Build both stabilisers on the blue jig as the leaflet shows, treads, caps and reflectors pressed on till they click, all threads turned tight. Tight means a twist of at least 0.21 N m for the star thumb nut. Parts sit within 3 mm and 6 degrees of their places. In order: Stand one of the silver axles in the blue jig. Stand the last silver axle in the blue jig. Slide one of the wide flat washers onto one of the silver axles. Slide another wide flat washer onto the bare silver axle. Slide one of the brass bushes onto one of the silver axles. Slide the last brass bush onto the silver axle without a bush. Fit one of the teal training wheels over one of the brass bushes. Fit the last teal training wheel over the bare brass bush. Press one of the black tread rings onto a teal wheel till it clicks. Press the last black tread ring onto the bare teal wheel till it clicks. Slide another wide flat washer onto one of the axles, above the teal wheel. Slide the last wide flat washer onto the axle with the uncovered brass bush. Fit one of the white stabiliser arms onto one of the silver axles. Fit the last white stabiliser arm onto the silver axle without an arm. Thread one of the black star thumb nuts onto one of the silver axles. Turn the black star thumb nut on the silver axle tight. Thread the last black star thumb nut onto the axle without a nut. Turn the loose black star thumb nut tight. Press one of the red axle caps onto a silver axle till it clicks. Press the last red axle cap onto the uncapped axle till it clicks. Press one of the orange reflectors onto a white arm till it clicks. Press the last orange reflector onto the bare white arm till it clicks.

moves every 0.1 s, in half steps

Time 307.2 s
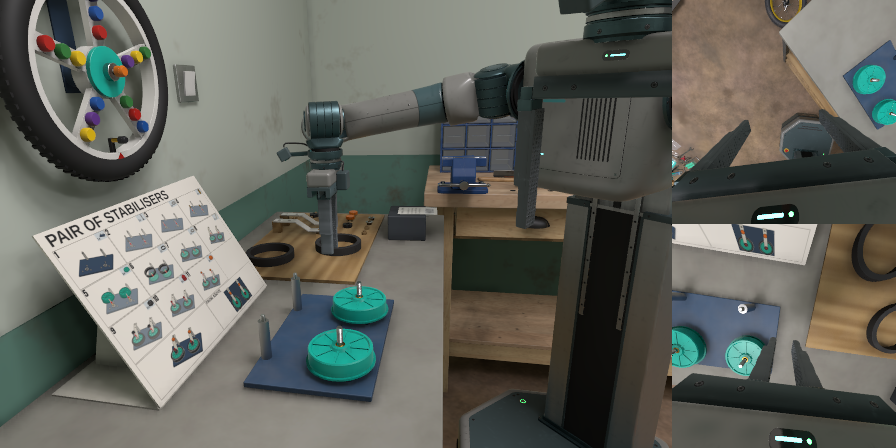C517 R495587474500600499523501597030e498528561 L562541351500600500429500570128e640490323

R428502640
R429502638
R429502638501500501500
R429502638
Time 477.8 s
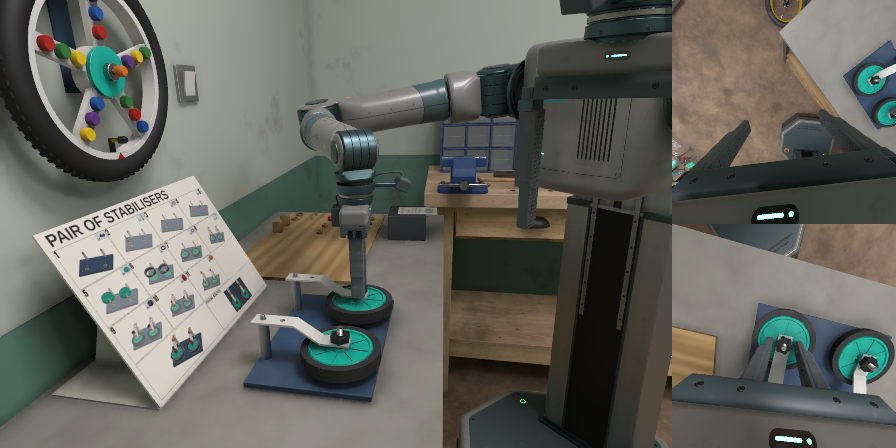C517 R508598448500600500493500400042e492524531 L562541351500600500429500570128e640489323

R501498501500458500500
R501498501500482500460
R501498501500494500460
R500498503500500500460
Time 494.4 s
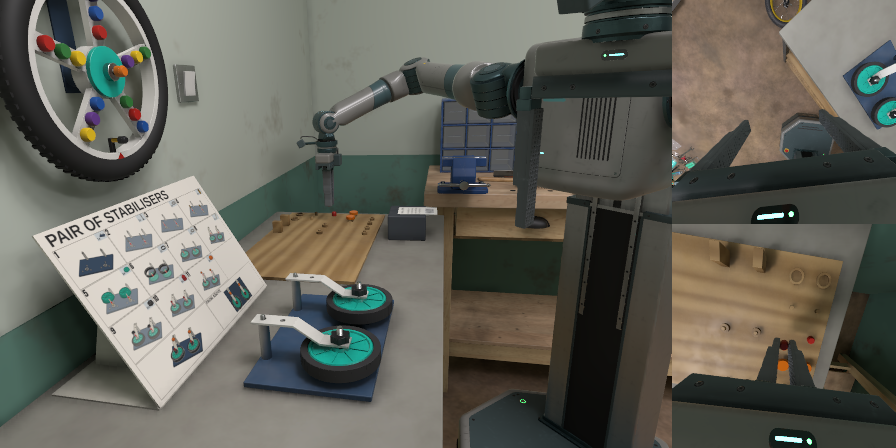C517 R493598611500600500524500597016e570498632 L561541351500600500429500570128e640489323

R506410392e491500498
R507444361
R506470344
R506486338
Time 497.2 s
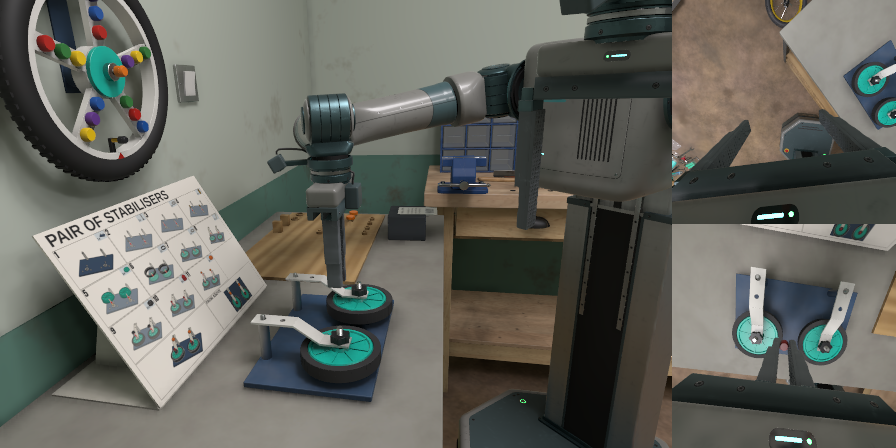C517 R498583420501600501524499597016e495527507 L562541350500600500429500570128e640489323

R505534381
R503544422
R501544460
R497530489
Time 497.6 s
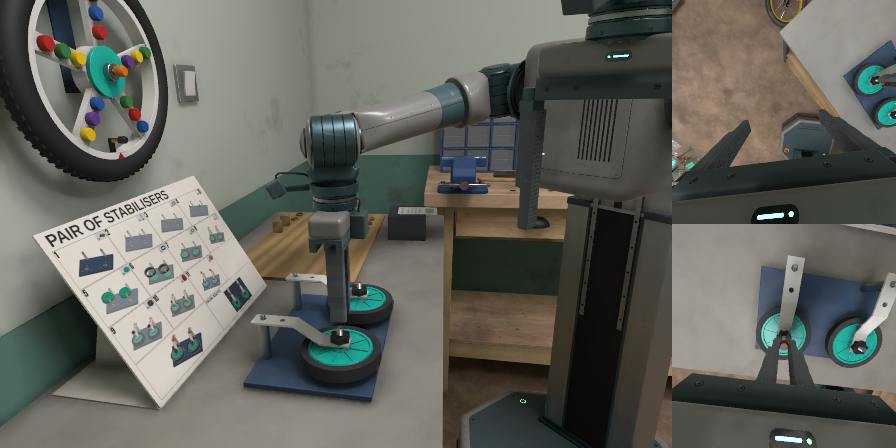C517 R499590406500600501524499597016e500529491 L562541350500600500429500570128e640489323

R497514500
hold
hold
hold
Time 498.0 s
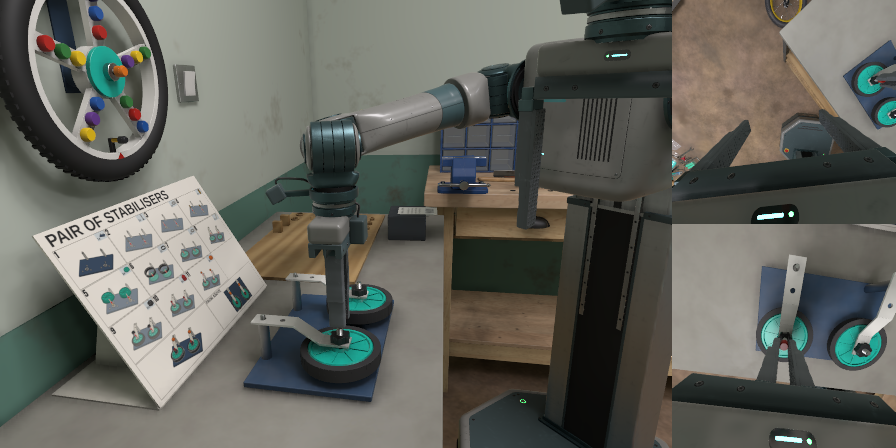C517 R499591406500600500524500597016e501531491 L562541351500600500429500570128e641489323

hold
hold
R499500507
hold
hold
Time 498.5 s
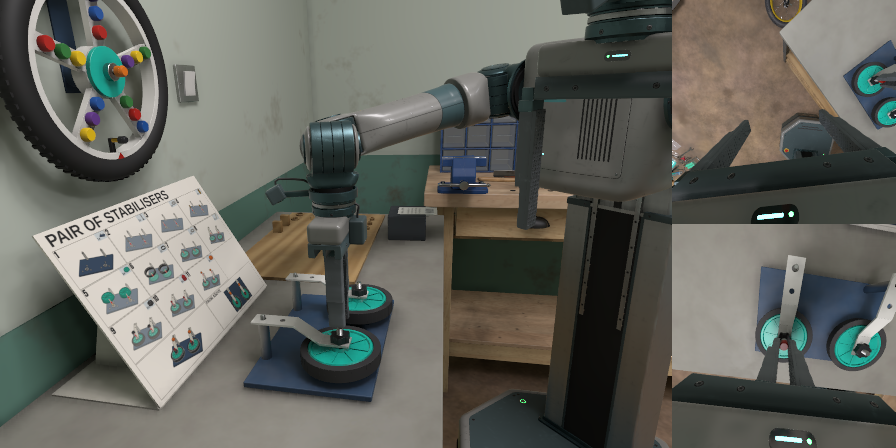C517 R498591406500600500523500597016e501531491 L562541351500600500429500570128e641489323

hold
R502498504
R502502504
R500506503
R501510501
R501512501
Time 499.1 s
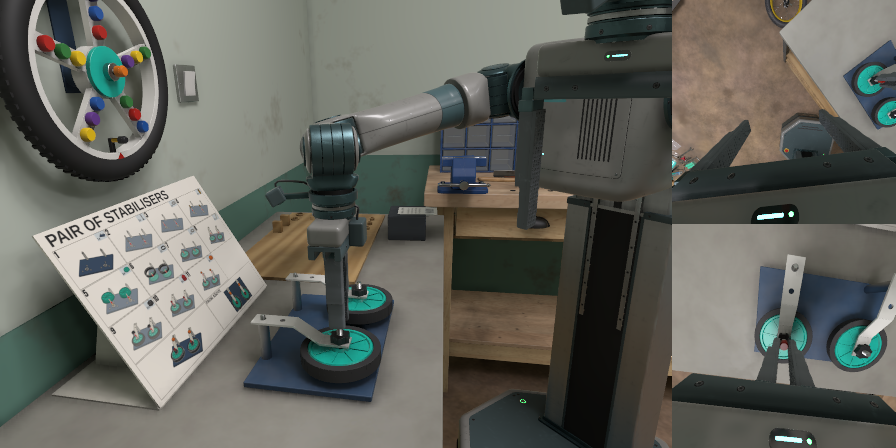C517 R498592406500600500524500597016e501531492 L562541351500600500429500570128e641489323

R501512501
R500512503e501500496
R500512503
R500510503
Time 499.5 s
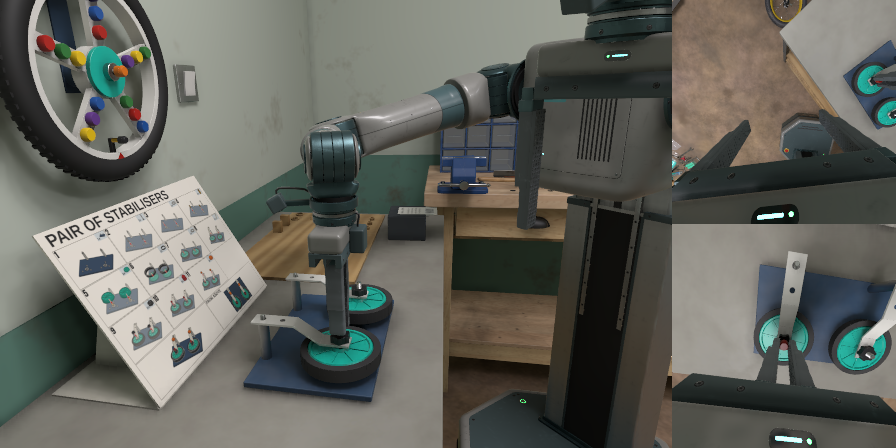C517 R498595406500600500523500597016e501532492 L562541351500600500429500570128e641489323

hold
R500498503
hold
hold
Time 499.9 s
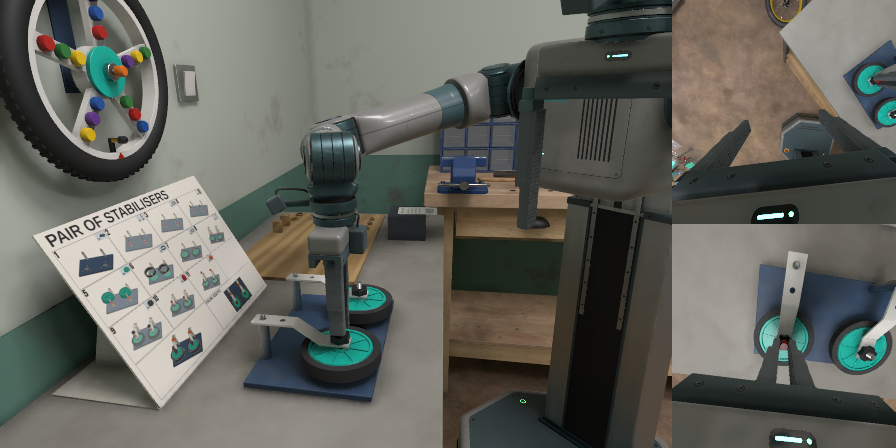C517 R498595406500600500523500597016e501532492 L562541351500600500429500570128e640489323

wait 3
R502506504
R502512504
hold
R502512504
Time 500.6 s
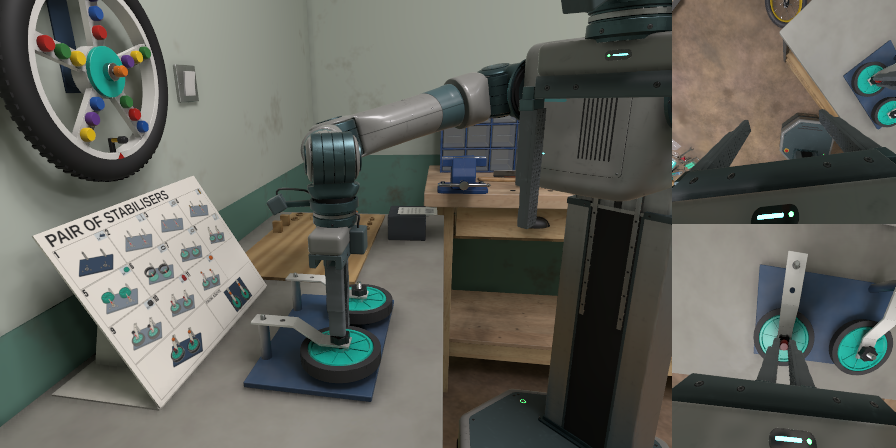C517 R499595406500600500523500597016e501532492 L562541351500600500429500570128e640489323

hold
hold
R500504503
R500500503500500500513
R500498503
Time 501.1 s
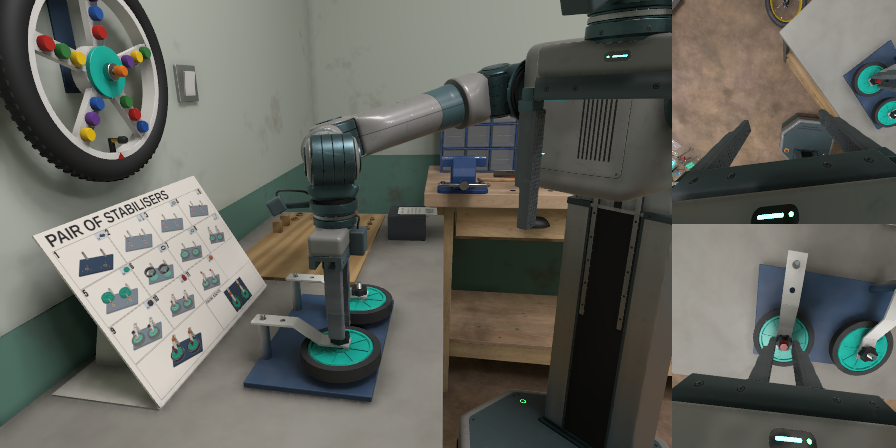C517 R498596406500600500523500597029e501532492 L562541350500600500429500570128e640489323

hold
R503492503500500500500
hold
hold
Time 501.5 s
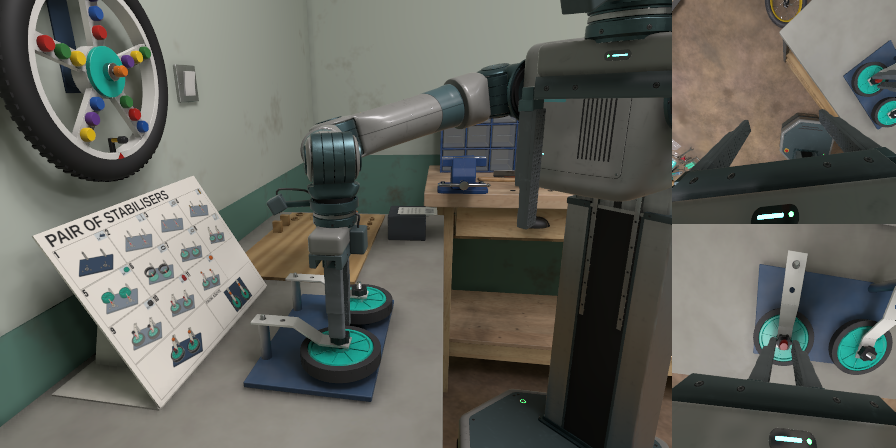C517 R499595406500600500524500597029e501532492 L562541351500600500429500570128e641489323

R500496503
R499478507
R501456520
R500448559
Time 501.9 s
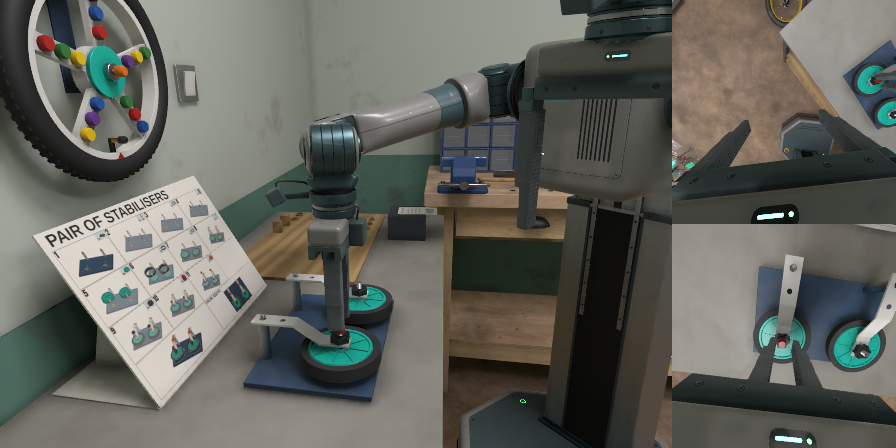C517 R498592407500600500523500597029e500531492 L562541350500600500429500570128e641489323

R501454603500500500503
R498470639
R498486654e470500643
R498496660
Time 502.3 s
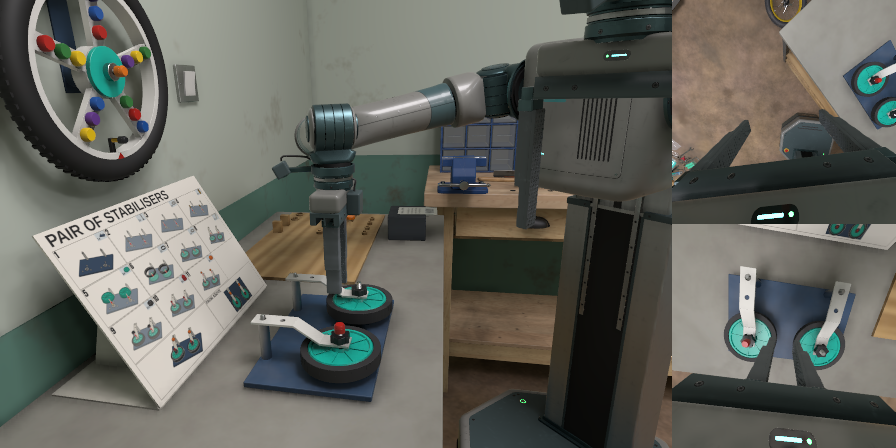C517 R498586430499600499523501597032e495530512 L562541351500600500429500570128e640489323

R500500661
R501500663
R500500664
R500502664
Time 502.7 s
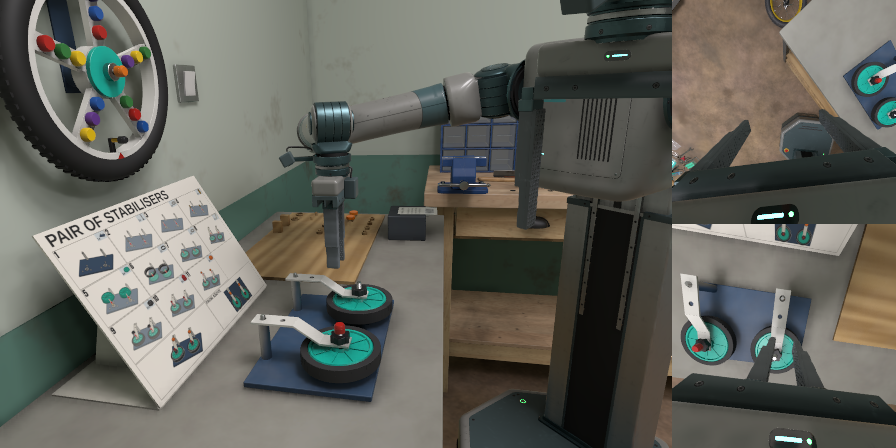C517 R498586454499600499523501597032e494530539 L562541351500600500429500570128e641489323

R501502663
R501502663e536482657
R500502661
R500502661
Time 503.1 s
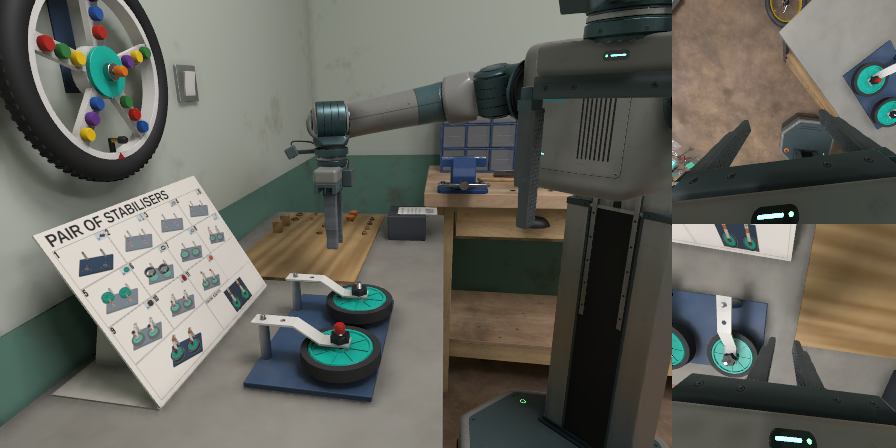C517 R497587482499600499523501597032e500528567 L562541351500600500429500570128e641489323

R501500660
R501500660
R501500660
R499500659
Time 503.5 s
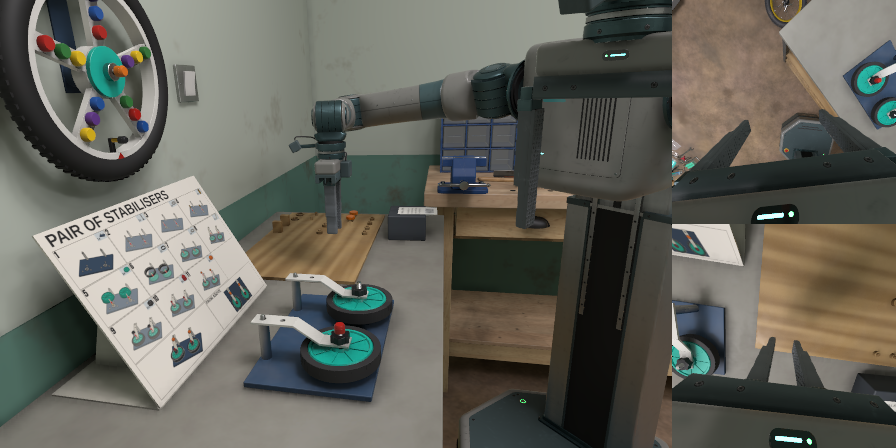C517 R497587512500600500523500597032e513523593 L561541351500600500429500570128e640489323

R501500660
R501500660
R502500658
R501500657
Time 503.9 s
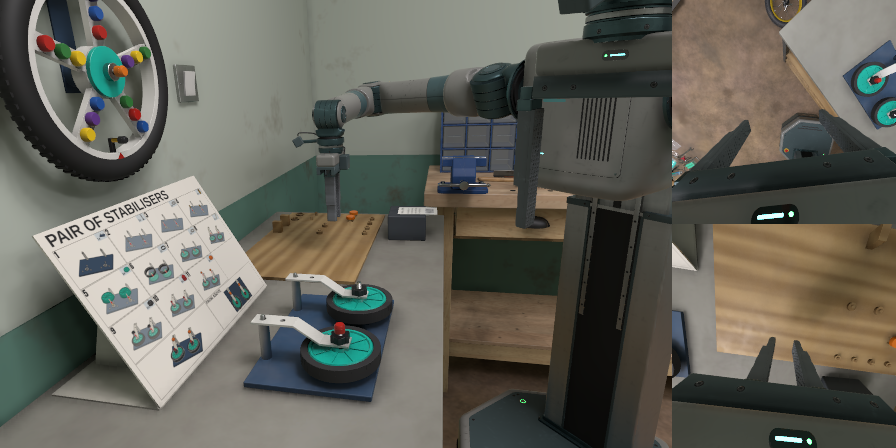C517 R497588540500600500523500597032e532514614 L561541351500600500429500570128e640489323

R499500659
R499498659e611448565
R499498659
R501498657
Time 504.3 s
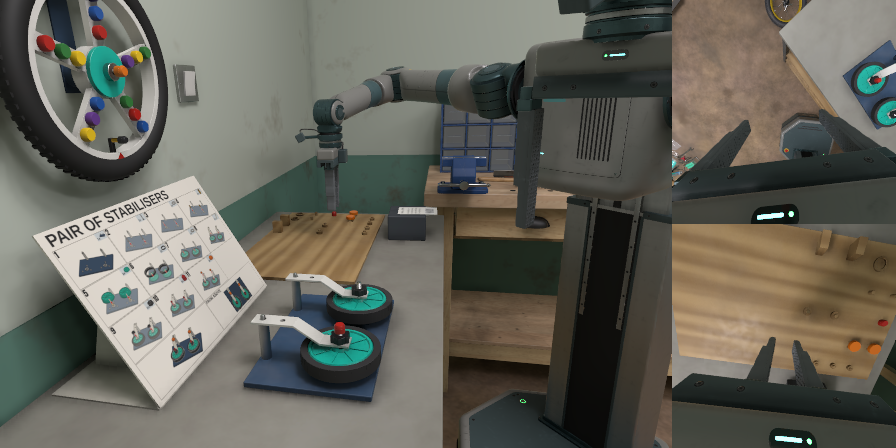C517 R496588567500600500523500597032e552504626 L561541351500600500429500570128e640489323

R501500657
R499500659
R499500659e570474521
R501500660e563482517
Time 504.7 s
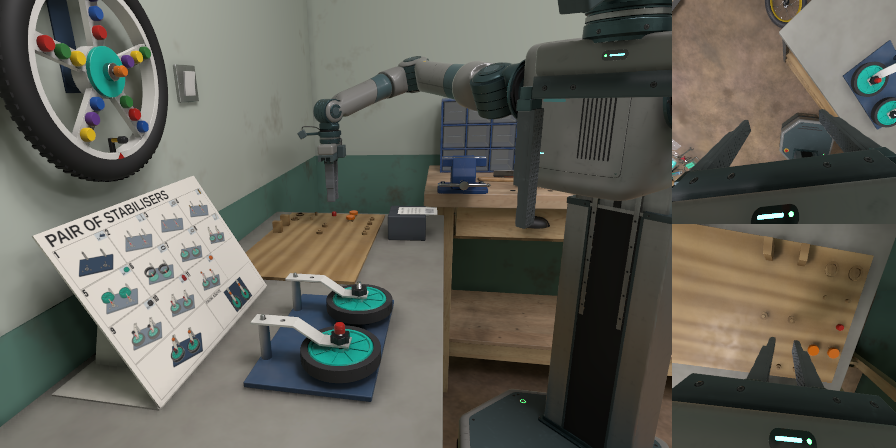C517 R496588591500600499523500597032e567497631 L561541351500600500429500570128e640489323

R501502657e553488513
R502512653e536492508
R501522642e520498505
R501536609e506506503
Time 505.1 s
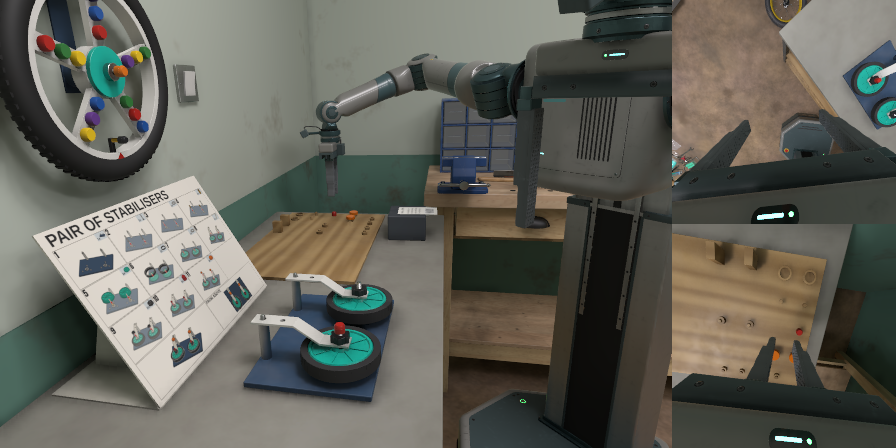C517 R496591620500600499523501597032e575496633 L561541351500600500429500570128e640490323

R502546575
R502544540
R501534517
R502518504
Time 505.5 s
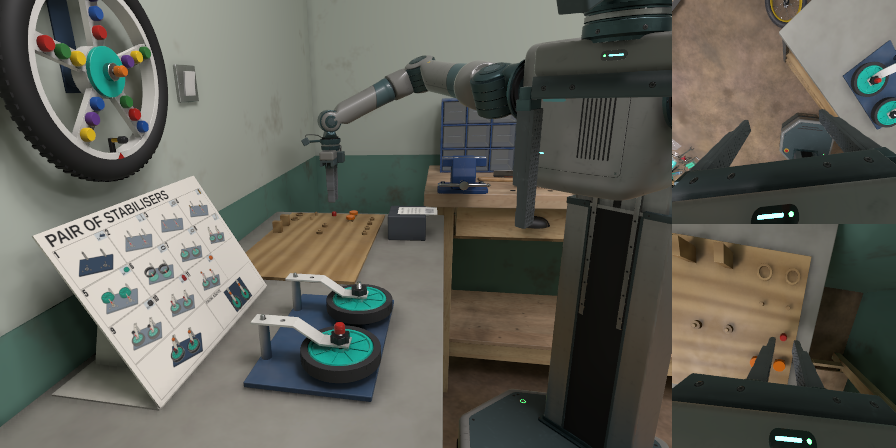C517 R496599627500600500523500597032e574497633 L561541351500600500429500570128e640489323

hold
hold
hold
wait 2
R503496497
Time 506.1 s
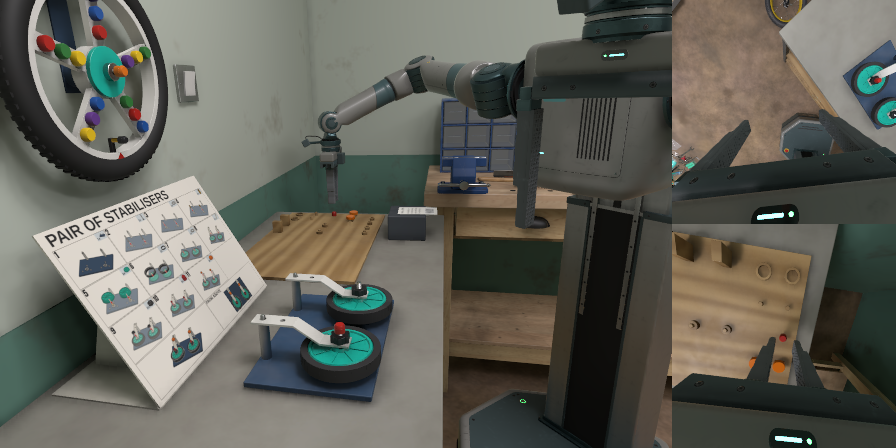C517 R496599627500600500523500597032e574497633 L561541351500600500429500570128e640489323

R504496496
hold
hold
hold
R503514500
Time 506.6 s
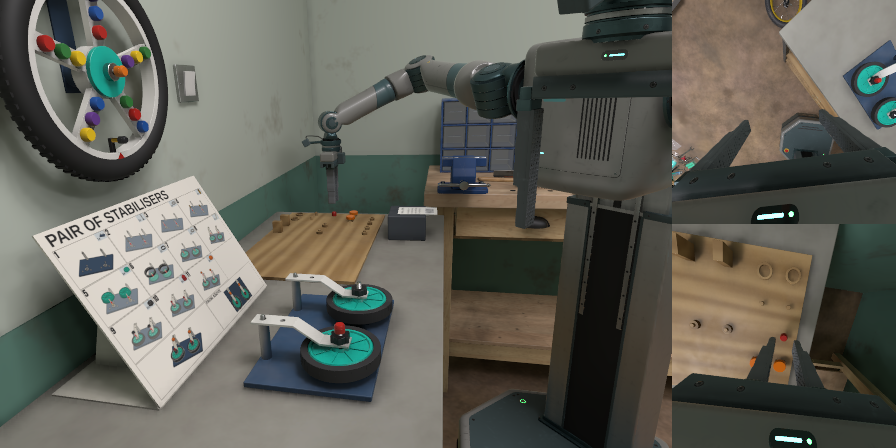C517 R496599626500600500523500597032e574497633 L561541351500600500429500570128e640489323

R503532500
R503546500
R503550500
R503544500
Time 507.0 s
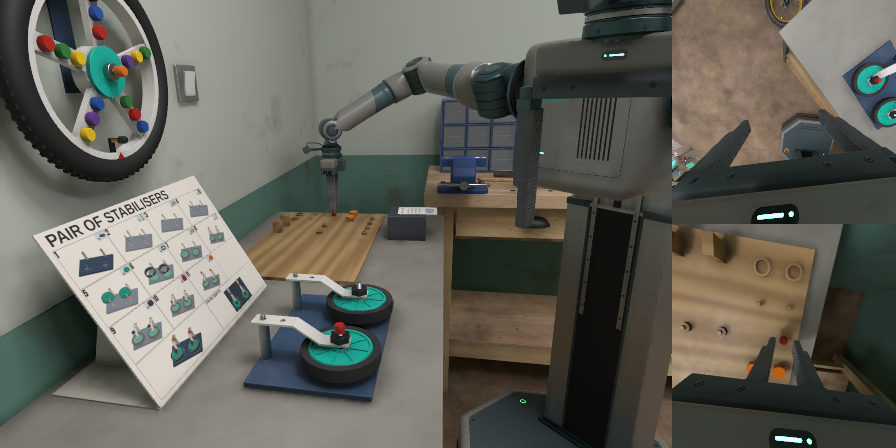C517 R496605627500600500524500597032e571498633 L561541351500600500429500570128e640489323

R503534500
R503518500
hold
hold
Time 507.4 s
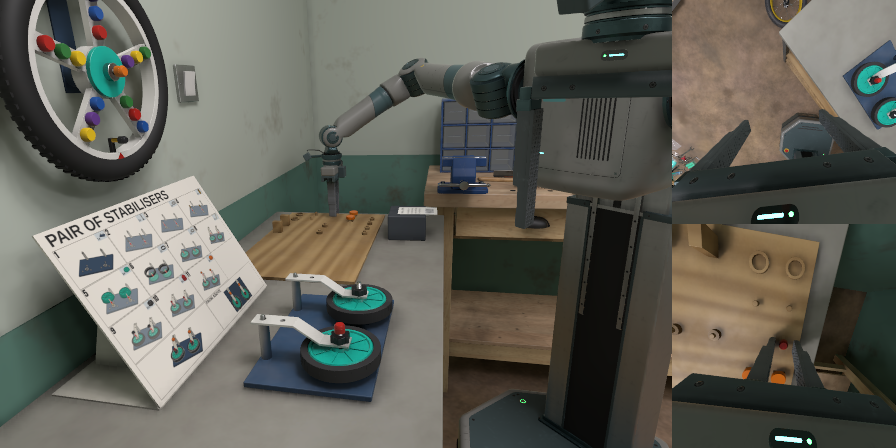C517 R496611627500600500524500597032e569499632 L561541351500600500429500570128e640489323

R501498499
R501498499500500500468
hold
hold
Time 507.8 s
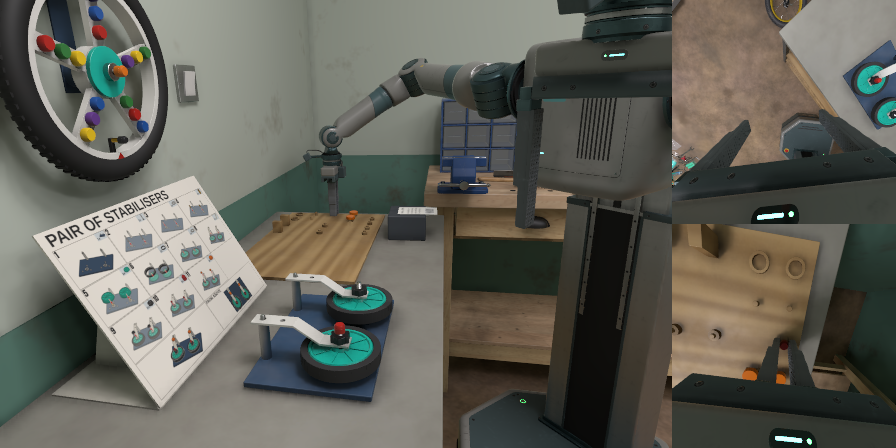C517 R496611626500600500524500597016e569500632 L561541351500600500429500570128e640489323

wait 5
R503474500
R503444497
R504404490e534482507
R506380473e537478507
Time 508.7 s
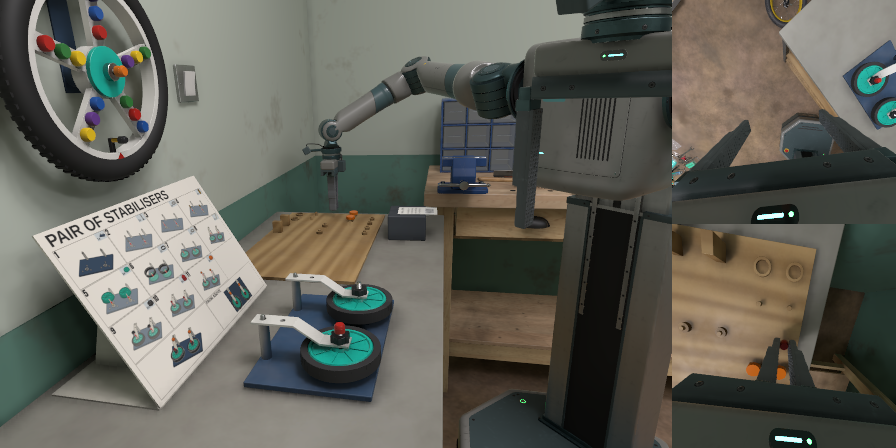C517 R496603626500600500524500597016e572497633 L561541351500600500429500570128e640489323

R507384433e529482504
R510408393
R511444359
R513470345
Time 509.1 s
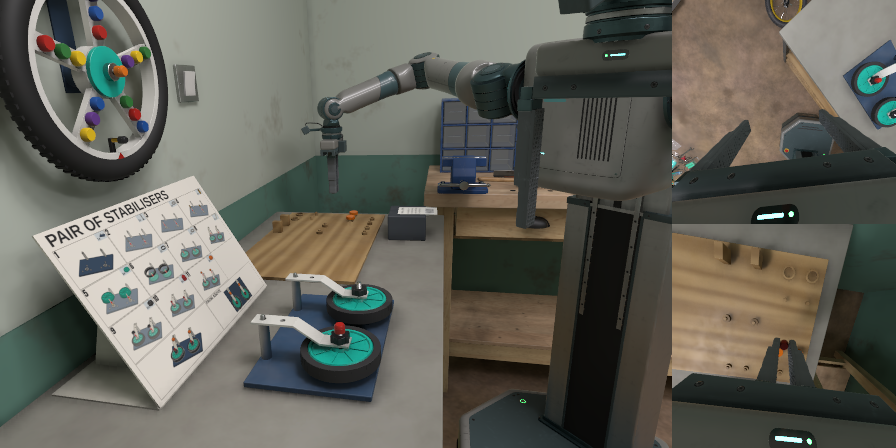C517 R497587611500600501524499597016e576494633 L562541351500600500429500570128e640490323

R513486337e450516490
R516492336e437528486
R514494335
R514494335
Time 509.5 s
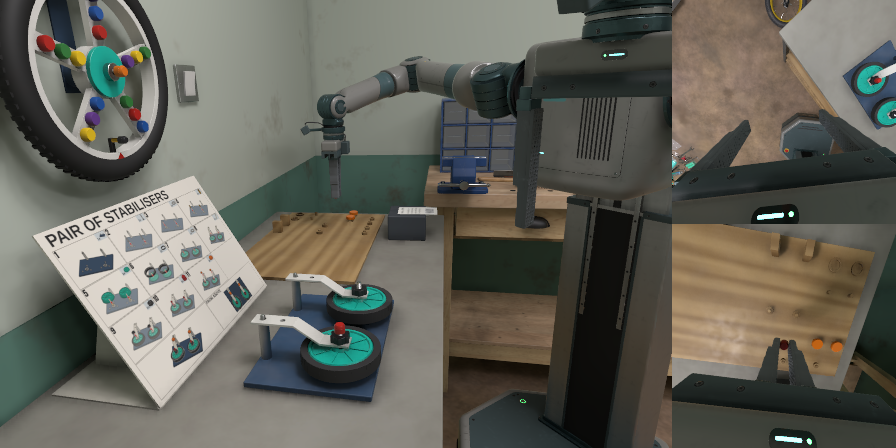C517 R499585583500600501524499597016e566498631 L561541351500600500429500570128e640489323

R513494337
R513494337
R515494338
R515492338
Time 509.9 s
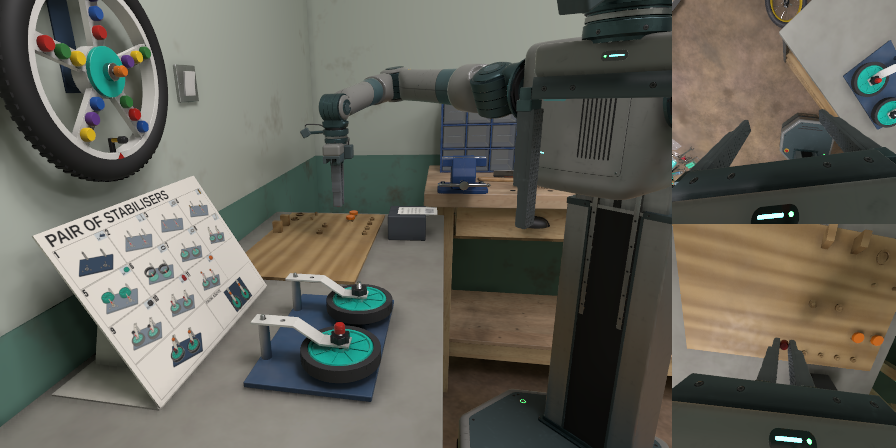C517 R501584555500600501524499597016e549505624 L561541351500600500429500570128e640489323

R515492338
R513492337
R515494338
R513494337e373560369
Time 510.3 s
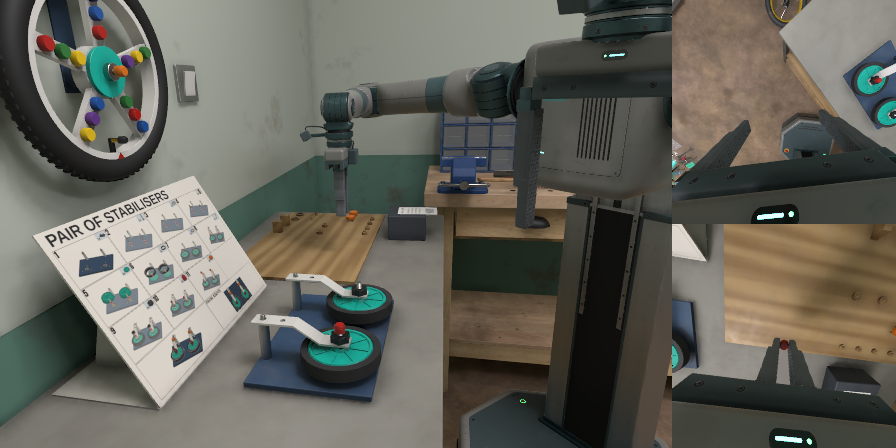C517 R503583527500600500524499597016e526516609 L561541351500600499429500570128e640489323

R515494338e381550357
R515492338
R515492338
R515494338
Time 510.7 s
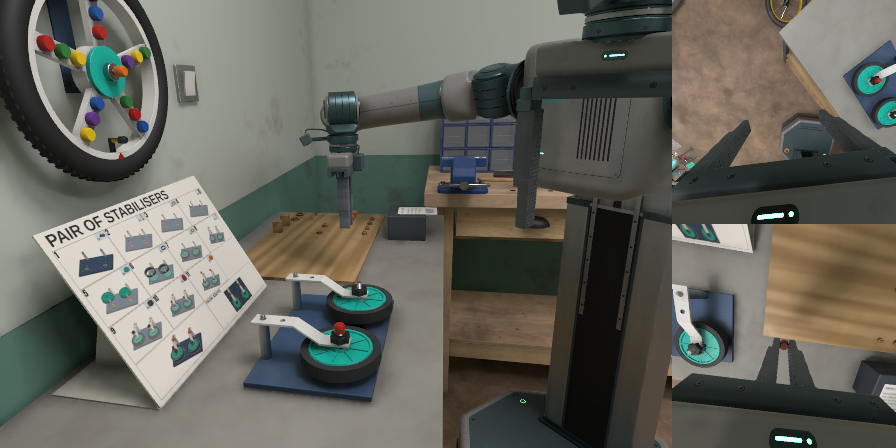C517 R505583499500600501524499597016e507524583 L561541351500600500429500570128e640489323

R515494338
R515494338
R513496337
R513502342e468512336
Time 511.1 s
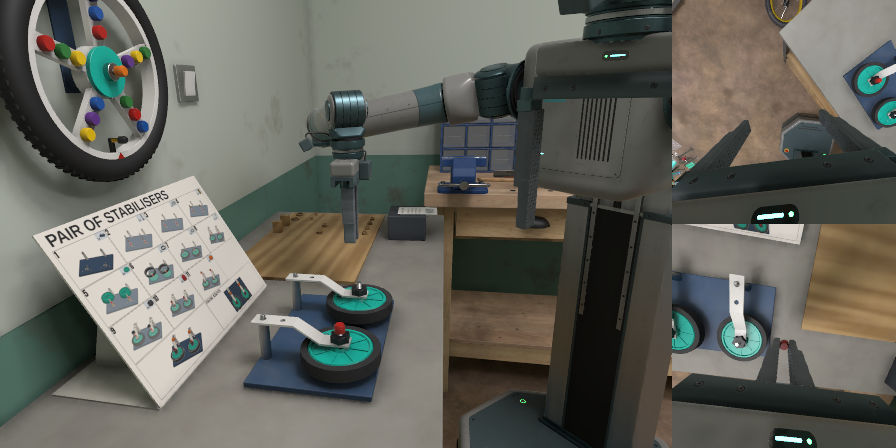C517 R507582471501600501524499597016e496529554 L561541351500600500429500570128e640489323

R514518356
R510532379
R507542420
R505544459
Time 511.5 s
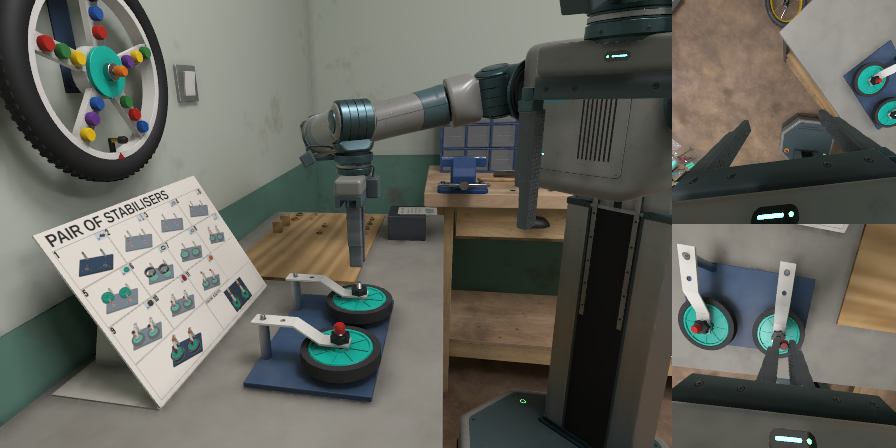C517 R508586451501600501524499597016e494532531 L562541350500600500429500570128e640489323

R501530487
hold
R500504503
hold
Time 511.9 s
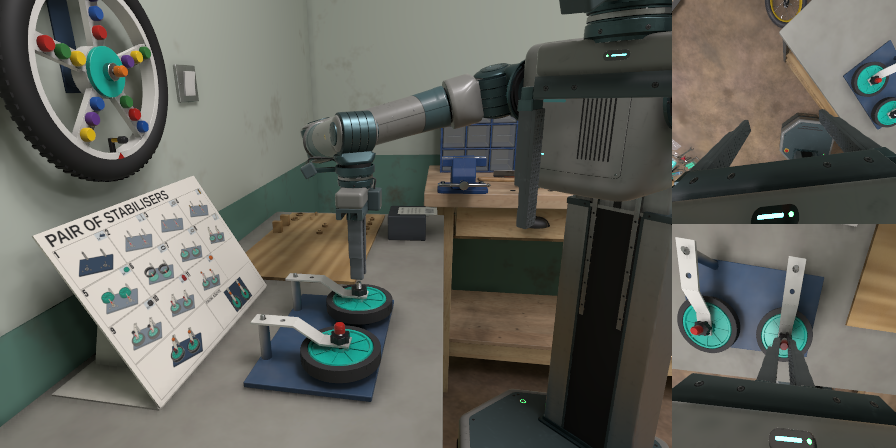C517 R508590447500600500524500597016e494535530 L562541351500600500429500570128e641489323

hold
hold
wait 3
R502500504
hold
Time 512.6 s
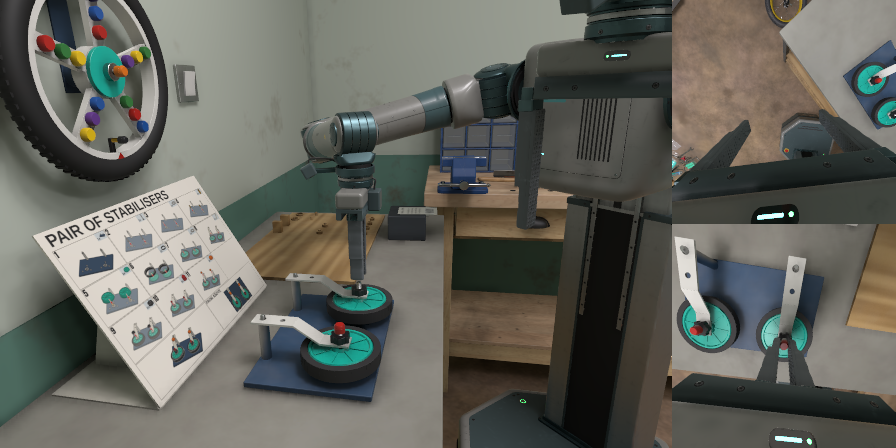C517 R508591448500600500524500597016e494535530 L562541351500600500429500570128e640489323

hold
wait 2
R501502501
R501506501
R501510501
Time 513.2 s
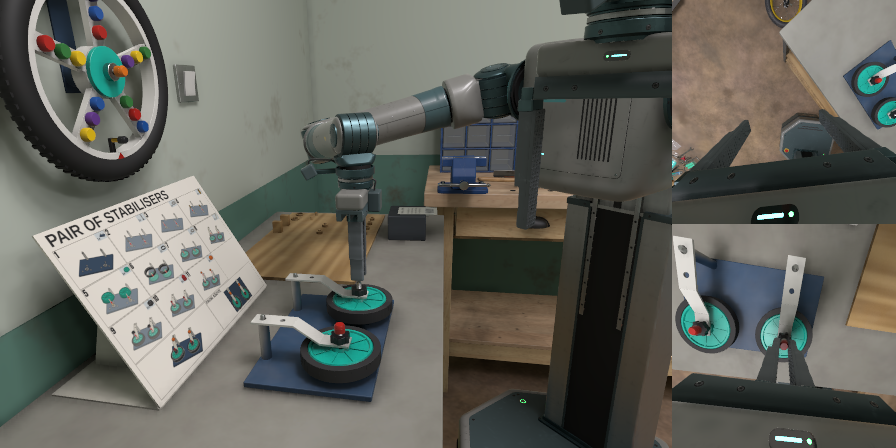C517 R508591448500600500524500597016e494535531 L562541351500600500429500570128e640489323

R501510501
R501510501
R501510501
R500510503
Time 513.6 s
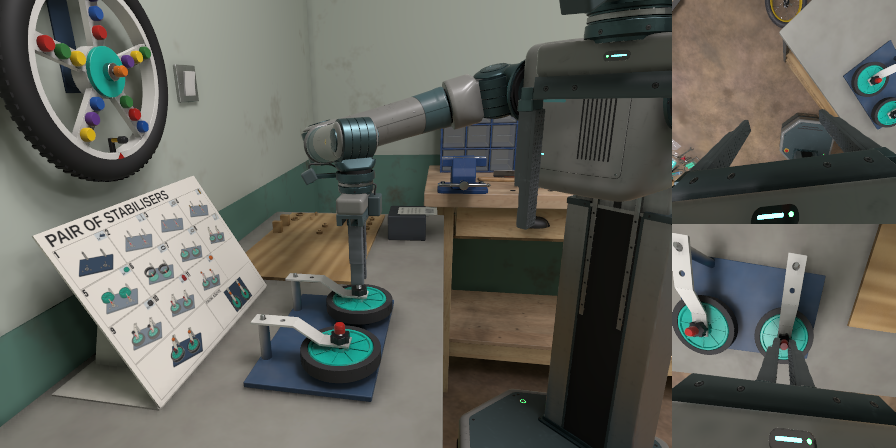C517 R508593448500600500524500597016e495536531 L562541351500600500429500570128e640489323

R500510503
R500510503
R501510501
hold
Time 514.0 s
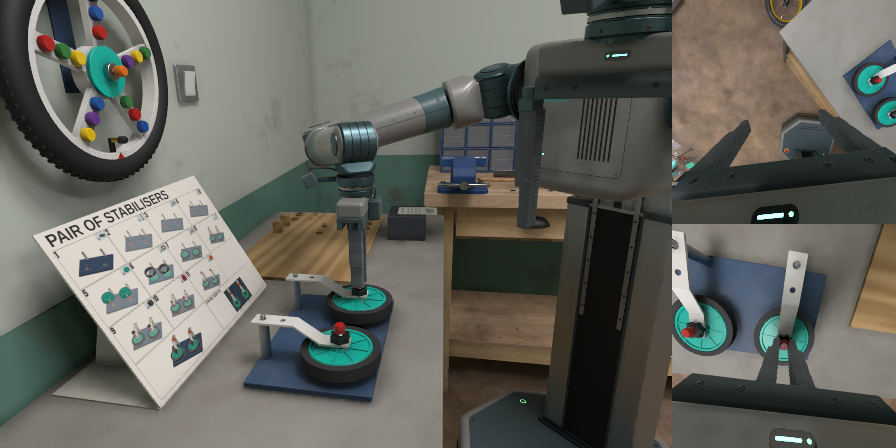C517 R508595448500600500524500597016e495537531 L562541351500600500429500570128e640489323

R500498503
hold
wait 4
R501506501
R501512501
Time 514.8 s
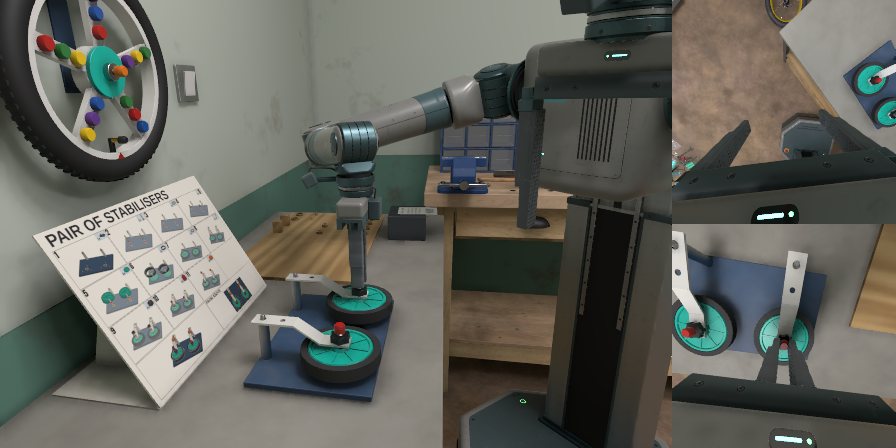C517 R508595448500600500524500597016e495537531 L562541351500600500429500570128e640489323

R501514501
hold
R500512503
hold
hold
